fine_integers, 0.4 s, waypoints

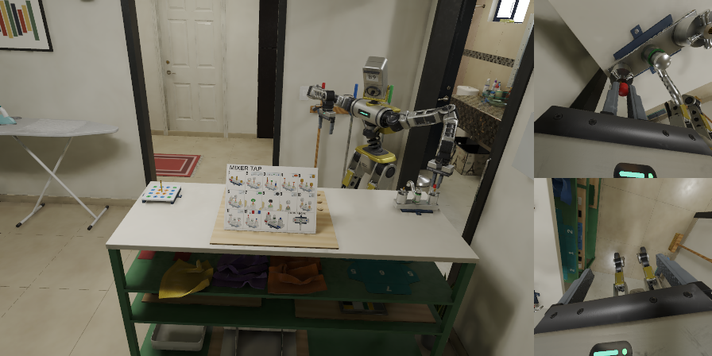R 404 7 263, 0 0 -100, 0 -100 0, 110. L 156 663 143, 0 0 -100, 30 -95 0, 16. Base. Camera 1621 1707 927, -39 -81 -44, -91 42 3
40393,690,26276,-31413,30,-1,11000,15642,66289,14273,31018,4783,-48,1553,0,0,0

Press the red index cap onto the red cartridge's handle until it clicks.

40374,695,26287,-31414,31,-5,11000,15178,66324,13327,31015,4790,-32,9,23,-13,-1
